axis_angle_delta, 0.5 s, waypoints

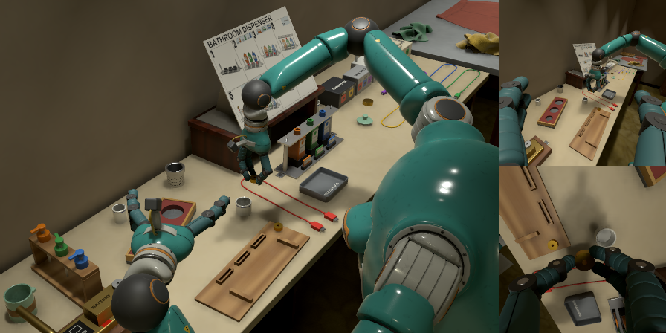R 482 -240 149, 1 0 -100, 88 -48 0, 17, tips 0 -17 145, 12 16 147, -12 18 147. L 427 259 423, 28 -96 -7, -96 -29 5, 126, tips 0 75 145, 12 -74 147, -12 -74 147. Base. Camera 50 902 969, 31 -78 -54, -93 -37 0

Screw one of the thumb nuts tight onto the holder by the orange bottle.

right position: 0.2 -19.9 4.9; rotation: -0.75 0.43 0.50 1.0; gripper: 0.2; thumb: 0.0 0.7 -0.2; index: 0.0 -0.5 -0.2; middle: 0.0 -0.7 -0.2
left position: 0.0 0.0 -0.1; rotation: 0.33 0.94 0.02 0.1
base: 0.0 0.0 0.0
